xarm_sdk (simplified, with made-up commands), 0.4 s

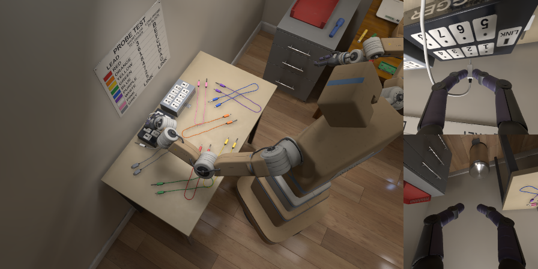R 427 -318 165, 67 12 -73, -17 98 1, 24, tips 0 -21 146, 0 20 147. L 572 606 98, 67 19 -71, -31 95 -4, 6, tips 0 11 145, 0 -12 146. Base. Camera -181 687 1389, 39 -19 -90, -47 -88 -2
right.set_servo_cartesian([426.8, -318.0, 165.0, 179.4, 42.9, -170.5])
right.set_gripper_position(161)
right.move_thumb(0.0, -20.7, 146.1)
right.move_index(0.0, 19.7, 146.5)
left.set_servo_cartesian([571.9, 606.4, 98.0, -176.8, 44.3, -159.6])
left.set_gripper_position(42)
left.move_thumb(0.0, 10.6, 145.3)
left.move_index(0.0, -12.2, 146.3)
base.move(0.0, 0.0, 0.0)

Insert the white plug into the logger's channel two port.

right.set_servo_cartesian([427.0, -318.0, 164.9, 179.3, 42.9, -170.5])
right.set_gripper_position(162)
right.move_index(0.0, 20.1, 147.0)
left.set_servo_cartesian([572.9, 606.3, 94.0, -177.1, 44.5, -159.9])
left.set_gripper_position(0)
left.move_thumb(0.0, 0.0, 140.9)
left.move_index(0.0, 5.0, 139.1)
base.move(0.1, 0.0, 0.0)
